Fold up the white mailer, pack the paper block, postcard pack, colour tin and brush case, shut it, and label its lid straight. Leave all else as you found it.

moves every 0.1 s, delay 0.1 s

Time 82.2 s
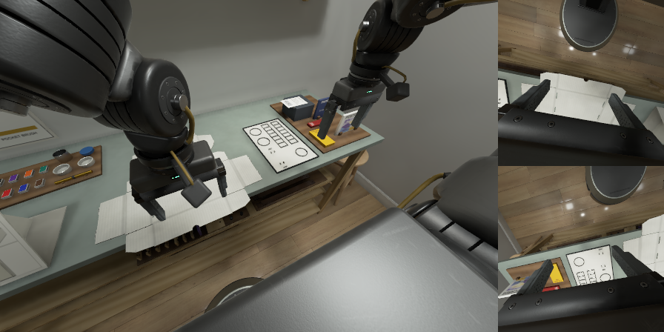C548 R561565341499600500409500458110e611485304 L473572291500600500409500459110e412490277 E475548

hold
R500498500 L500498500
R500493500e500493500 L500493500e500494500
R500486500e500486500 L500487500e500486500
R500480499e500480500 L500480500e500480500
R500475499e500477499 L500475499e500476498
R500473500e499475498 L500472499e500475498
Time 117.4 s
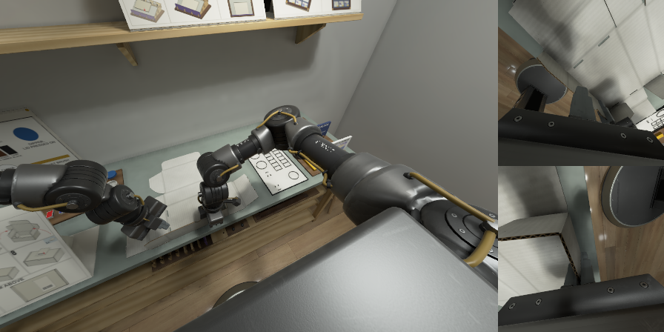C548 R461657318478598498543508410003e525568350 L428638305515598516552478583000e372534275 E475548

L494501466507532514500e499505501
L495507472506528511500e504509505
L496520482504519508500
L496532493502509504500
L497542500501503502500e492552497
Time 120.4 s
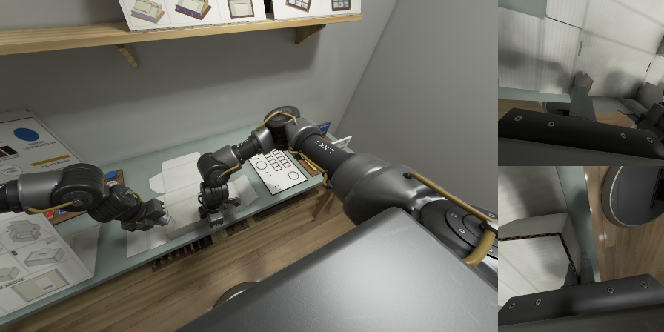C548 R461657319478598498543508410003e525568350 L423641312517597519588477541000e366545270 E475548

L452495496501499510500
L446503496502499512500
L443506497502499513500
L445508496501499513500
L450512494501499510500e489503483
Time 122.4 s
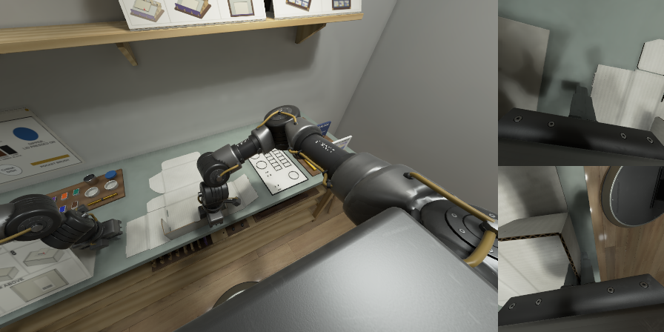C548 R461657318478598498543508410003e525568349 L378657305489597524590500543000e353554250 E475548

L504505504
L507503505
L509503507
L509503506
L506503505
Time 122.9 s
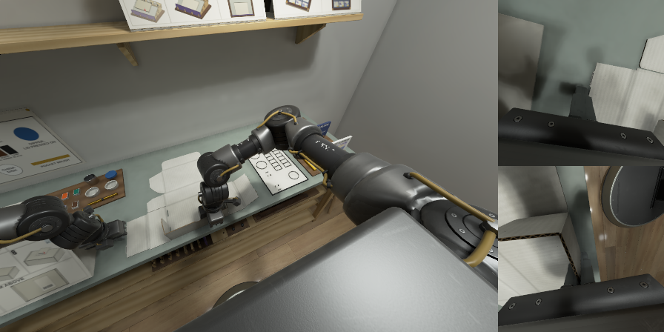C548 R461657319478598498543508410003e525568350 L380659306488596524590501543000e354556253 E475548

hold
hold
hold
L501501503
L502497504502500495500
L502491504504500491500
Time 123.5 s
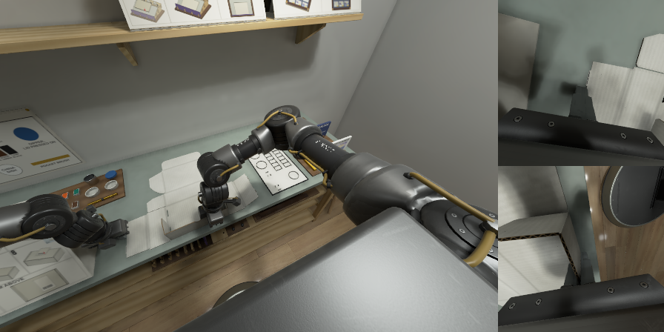C548 R461657319478598498543508410003e525568350 L381659306488596524590501543000e355556254 E475548

L504485504506500488500
R501512499 L507482505506500487500
L510481506506500488500
L513482508505500490500
L517484510503500493500
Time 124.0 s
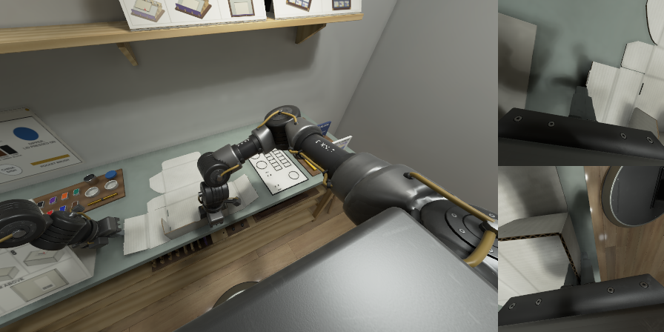C548 R461657319478598498543508410003e526568350 L383652307504595531589482542000e350554243 E475548

L520487511502501495500e501493505
L522493513
L521499512
L513500509
L504502503
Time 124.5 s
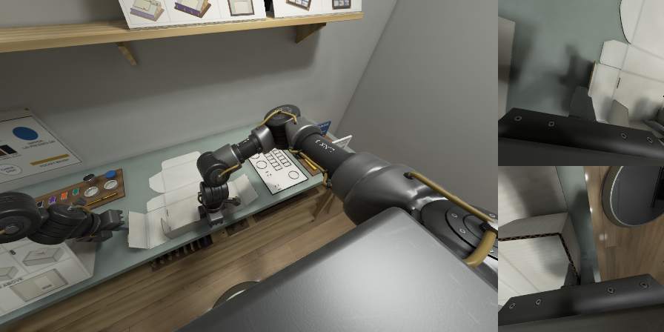C548 R461656318478597498543508410003e525567350 L391646311510593534588475541000e350551245 E475548

L491506497499500502500
L480511492497500505500
L474514489496500508500
L472512490495500509500
L475503499495500509500
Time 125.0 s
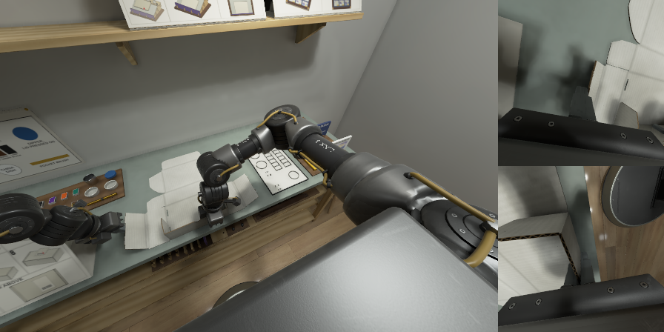C548 R461656318478597498543508410003e525568350 L386649308505595531589481542000e350552244 E475548

L479492512496500508500
L488486528497500506500e513483529
L496486538497500505500e519485538
L506494545498500504500
L514504546498499504500
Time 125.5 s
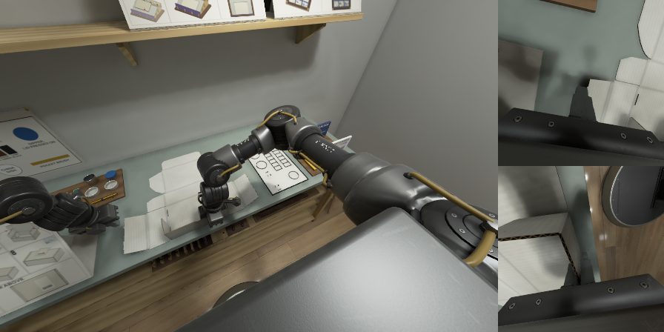C548 R461657318478597498543508410003e525568350 L378646316494596526590495542000e354547254 E475548

L516512543
L515516539499500503500
L509525525
L505532512
L501528504
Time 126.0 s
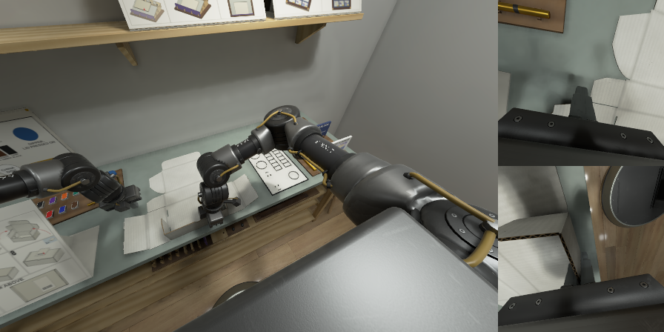C548 R461657318478598498543508410003e525568349 L385652334489597523590500543000e368552272 E475548

L501518502
L504508503
L506504504
L508504505
L509504506
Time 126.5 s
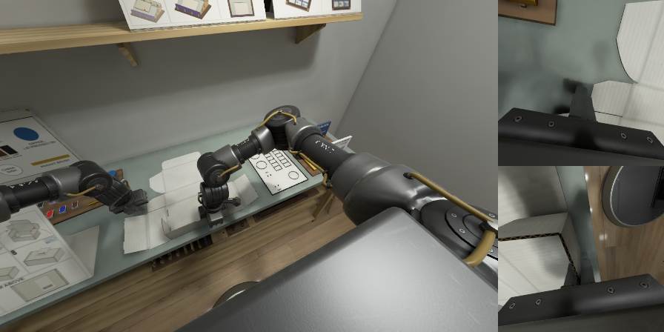C548 R461657319478597498543508410003e525568350 L386659336488596524590501543000e370558275 E475548

L508504505
hold
hold
hold
L501503503
L501501503500500498500
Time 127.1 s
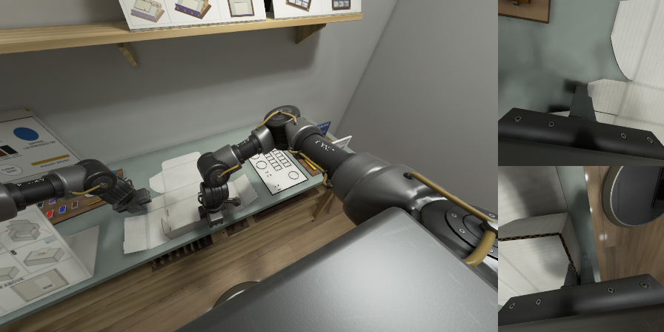C548 R461657319478597498543508410003e525568350 L388659336488596523590501543000e372558276 E475548

L501496503502500495500
L502490503504500491500
L504485504506500487500
L507482505507500486500
L511481506506500488500
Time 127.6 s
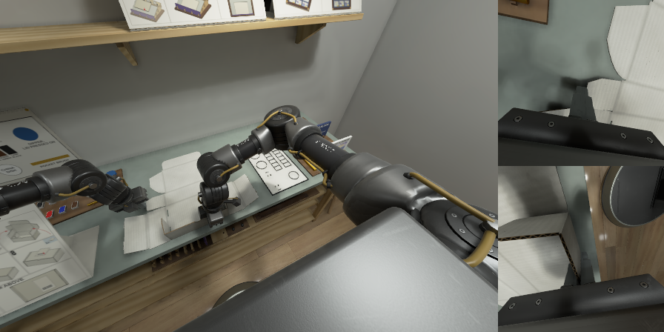C548 R461657318478598498542508410003e526568350 L389656337498596527590490543000e367557271 E475548

L515482508505500490500e492491491
L522486512503501493500e500493500
L528492515502501495500
L532499517
L532502517500500497500
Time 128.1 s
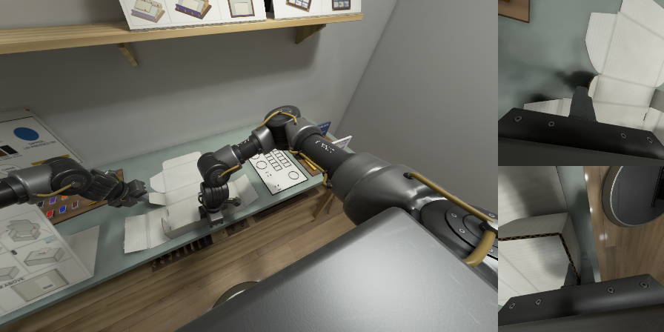C548 R461657319478597498542508410003e525568350 L397648341511593534587474541000e364555268 E475548

L531506516498500498500
L530509516497501498500
L527515515495501499500
L522519513495501499500
L517520509494502500500
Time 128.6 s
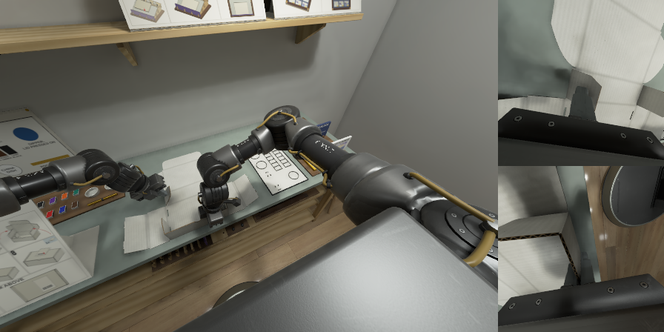C548 R461657318478598498542508410003e525568349 L412651348515594531587473541000e374558278 E475548

L511517507494502500500
L507511504495501500500
L502502502498500500500
L499481499502499500500
L497461497504499500540e482471489
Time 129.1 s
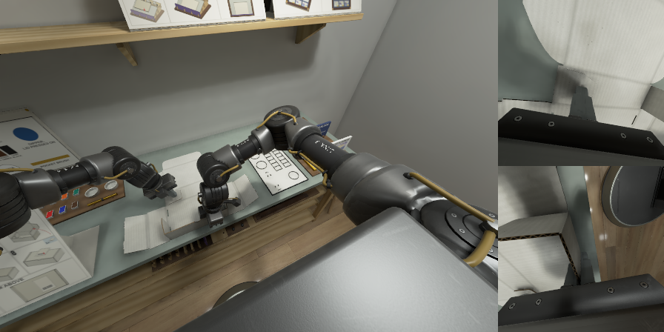C548 R461657318478598498542508410003e525568349 L417657350515596523588476542000e383561285 E475548

L495455496
L493463496499500502500
L489478498492501504500
L485490500485501505500
L482497501481502506500
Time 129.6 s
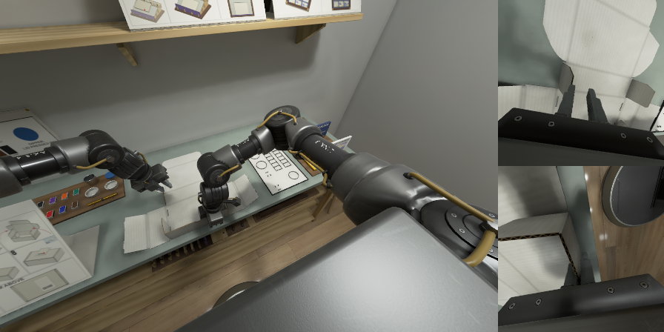C548 R461657319478597498542508410003e525568350 L415639348512596523588479542031e379548283 E475548

L482498501481502506500
L482502499484501506500
L483505498488501504500
L487506498493501502500
L494504500497500501500
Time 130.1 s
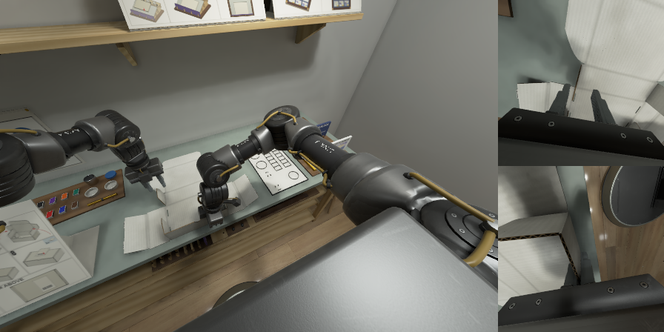C548 R461657318478598498542508410003e525568349 L406639347504600496590498543040e396546293 E475548

L498502501
hold
L499501501
L499509501
L499522501
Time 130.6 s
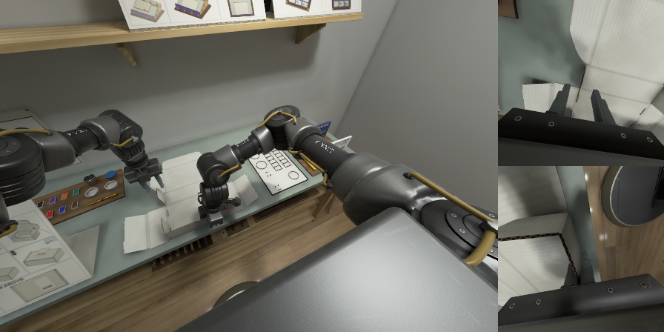C548 R461657318478598498542508410003e525568349 L405639347503600493590500543040e398547294 E475548

L499533501
L499536502
L500529502
L500516501
L499505501
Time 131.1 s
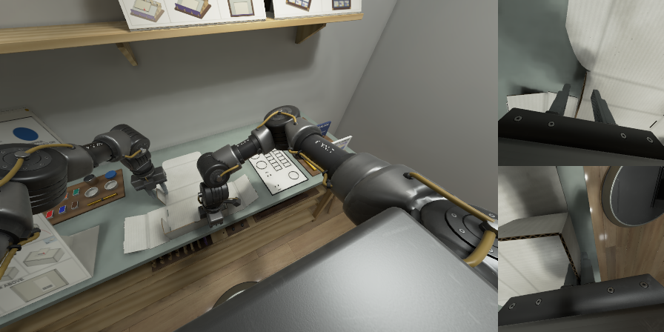C548 R461657318478598498542508410003e525568349 L405652347503600493590500543040e401557295 E475548

hold
L499501501500500500460
hold
hold
hold
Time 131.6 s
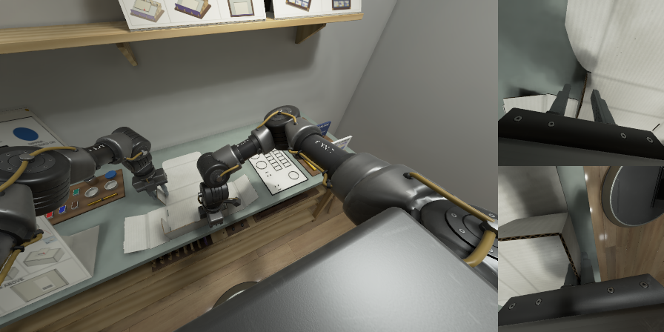C548 R461657318478598498542508410003e525568349 L405653346503600493590501543032e401557295 E475548

hold
hold
hold
hold
hold
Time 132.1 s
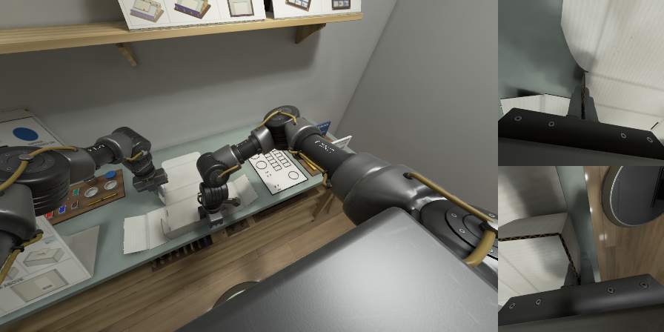C548 R461657318478597498543508410003e525568349 L406653347503600494590500543002e401557295 E475548

hold
hold
L496501501
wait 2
R501512500498500499500 L499497495503500503500
R501512500496500498500 L502493490508500505500
R501511500496501498500 L505491485510500506500
R500511500496501498500 L508493482509501504500
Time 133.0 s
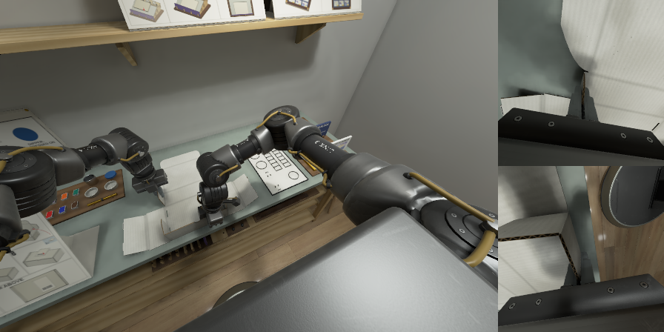C548 R461657318479598496544506410003e525568349 L406652345499600499590501543002e394555292 E475548

R500511501497502498500 L511496481508502503500
R500511502497503498500 L514499480508502502500
L516502478508503502500
L517504478508503502500
L517508479508503502500
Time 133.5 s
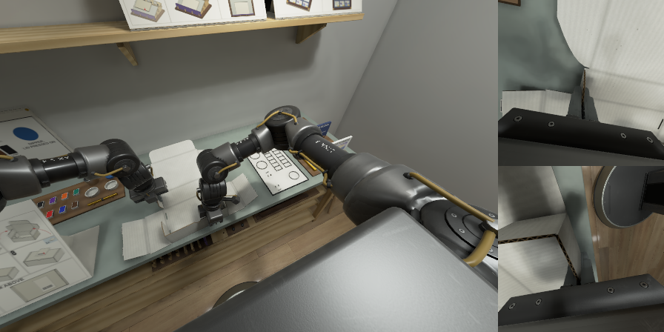C548 R462657317482598490544499410003e526568349 L408649338489598519589502545003e382551285 E475548

L517510480507503502500
L515515482504504501500e498509498
L514518485502504500500e501510500
L512521488500503499500
L510523490499503499500
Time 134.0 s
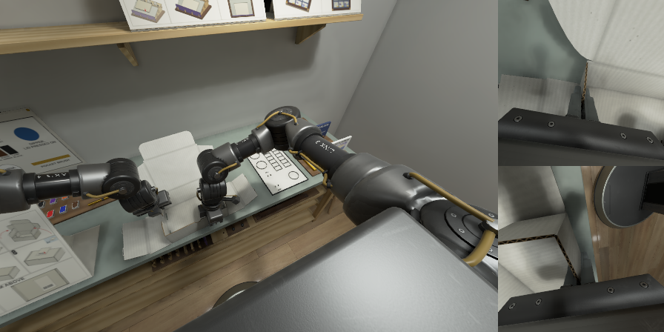C548 R461658318482598490544500410003e526568350 L412650331482592534589501545003e379553283 E475548

R499510503500502500500 L508523495500503499500
L505523499502503500500
L503524502503502501500
L501522501502501501500
R499510503 L500519501500501500500
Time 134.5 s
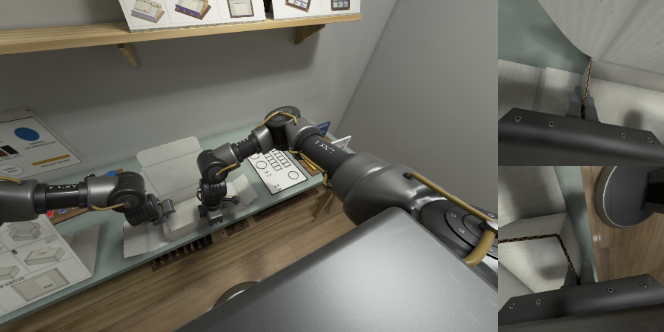C548 R461658318481598491544501410003e525568350 L414656328480589541590500544003e379558283 E475548

hold
hold
hold
R499508503499502499521
R499506503
R499504503
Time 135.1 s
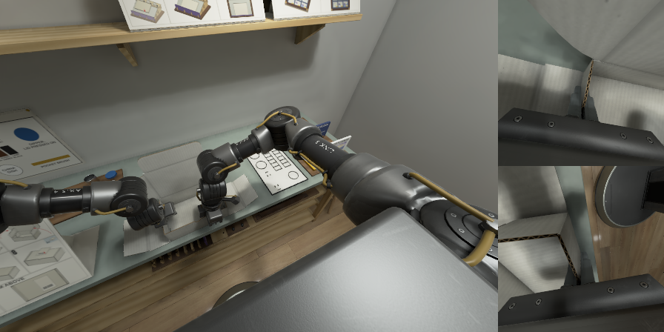C548 R461658318481598491544500410003e525569350 L414657328480588542590500543003e379560283 E475548

R499496502
R499479502500500500500
R499461502
R499452504500498500500
R502456507501495500476
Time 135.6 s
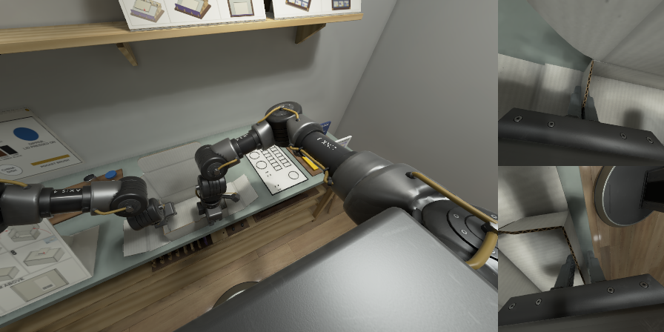C548 R461650318481598491543500410024e526564351 L414657327480589542590500543003e380560283 E475548

R509469516505486500500e507468505
R516482524509475500500e512472506
R522493532511467499500
R524498536513464500500
R525500537513463500500
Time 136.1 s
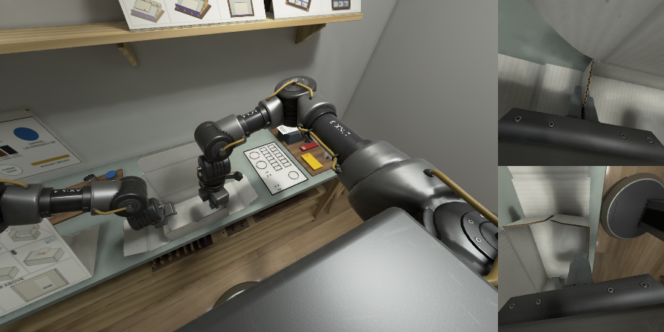C548 R467636326483598497567509427000e531549354 L414657328480589542590500543003e380560283 E475548

R525500537514462500500
R524499537514461500500
R524500537514461500500e533490504
R524500537514462500500
R524500536513463500500
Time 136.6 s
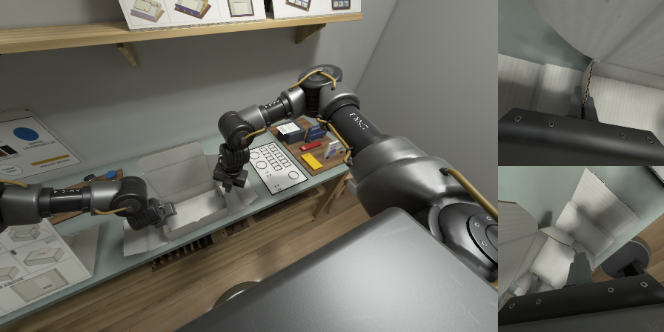C548 R480635343481598509597520487000e546544356 L414657327480589542590500543003e380560283 E475548

R526505534511467502500
R529512532508473504500
R533522528504483508500
R535529525500490510500e565525490
R536535522497496512500
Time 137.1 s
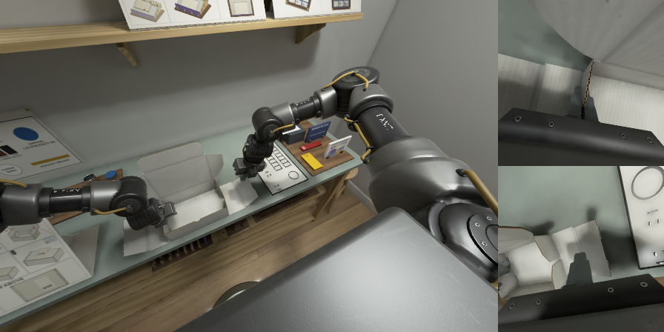C548 R494638358470594514590523538000e571547356 L414657327480589542590500543003e380560283 E475548

R532537518495499512500
R520538511495500510500
R507534505496500507500
R499522502498500504500
hold
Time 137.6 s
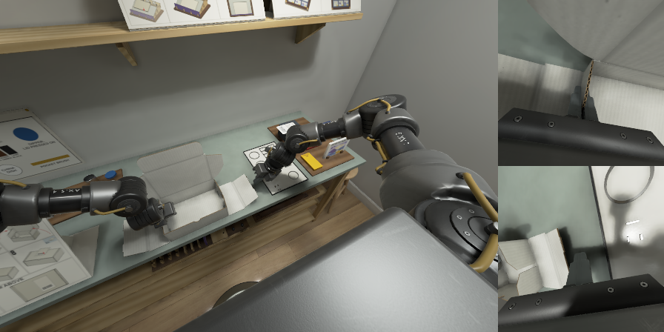C548 R507655365454588507583540539000e590561349 L414657327480589542590500543003e379560283 E475548

hold
R498502501
R498502501
hold
hold
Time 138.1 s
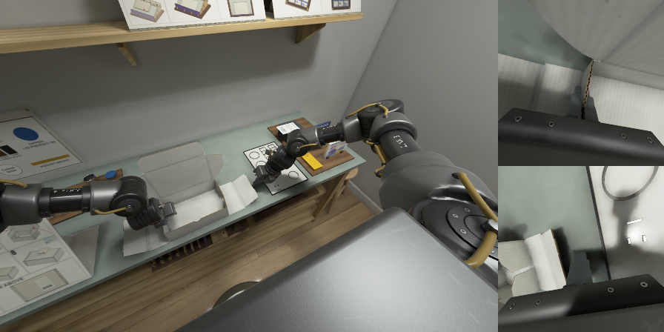C548 R507657365452588506582542539000e591563349 L414657327480589542590500543003e379560283 E475548

R498502502
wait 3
R492502499
R486500496
R483493494
R484485494
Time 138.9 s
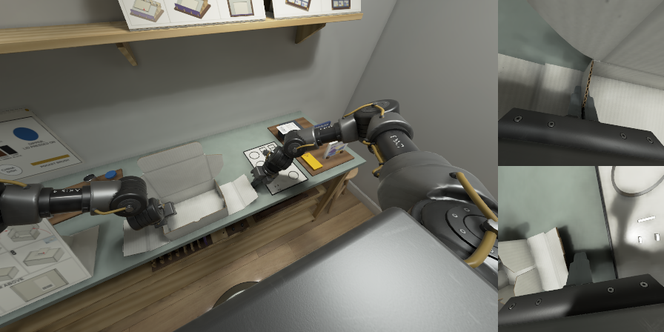C548 R503657363452588506582542539000e589564350 L414657327480589542590500543003e379560283 E475548

R486479493
R487477491e494484504
R485476490
R484477489
R483479487 L498511502499500500500
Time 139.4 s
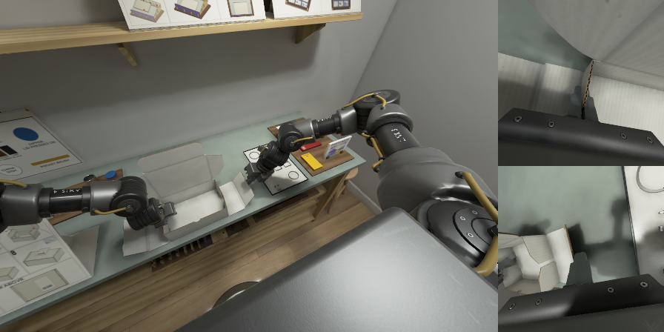C548 R497646358452588507582542539000e586558351 L414658327480589542590500543003e379560283 E475548

R481480487
R478482487
R476483488500500500540
R475487490502501501540
R474491490503502502540
